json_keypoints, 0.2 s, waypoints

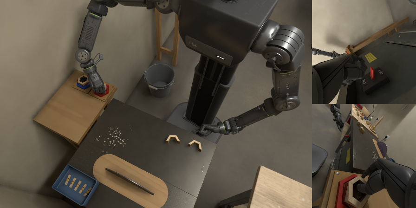R 369 -419 940, 5 3 -100, 40 91 5, 9, tips 12 24 105, 13 55 105, 5 36 61, -8 34 55, -18 33 50. L 247 117 780, 96 -14 -26, 14 99 0, 0, tips 28 -65 79, 24 -92 102, 4 -33 53, -8 -31 49, -19 -31 46. Base. Camera 691 181 1878, -39 -30 -87, -58 81 -2
{"right": {"points": [362.7, -422.7, 1060.0, 362.6, -432.3, 939.5, 374.5, -405.4, 940.9], "thumb": [12.1, 23.5, 104.5], "index": [12.5, 54.9, 105.1], "middle": [5.1, 36.2, 61.3], "ring": [-8.5, 34.0, 55.4], "little": [-17.7, 32.9, 49.8]}, "left": {"points": [132.2, 132.9, 811.1, 248.3, 126.5, 780.0, 245.5, 106.7, 780.0], "thumb": [28.0, -65.3, 79.3], "index": [24.3, -92.1, 102.4], "middle": [4.3, -33.5, 53.4], "ring": [-8.3, -31.4, 49.1], "little": [-18.6, -31.2, 45.7]}, "base": [0.0, 0.0, 0.000]}

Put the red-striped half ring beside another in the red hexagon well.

{"right": {"points": [366.1, -428.0, 1087.1, 365.5, -437.3, 966.5, 378.5, -411.1, 968.0], "thumb": [12.0, 23.7, 104.5], "index": [12.4, 54.6, 105.0], "middle": [5.1, 36.3, 62.8], "ring": [-8.5, 34.3, 55.5], "little": [-17.5, 32.9, 49.1]}, "left": {"thumb": [27.7, -65.9, 79.0], "index": [24.2, -92.1, 102.4], "middle": [4.3, -33.4, 53.4], "ring": [-8.1, -32.1, 49.1], "little": [-17.6, -30.5, 46.0]}, "base": [-0.1, 0.0, 0.000]}
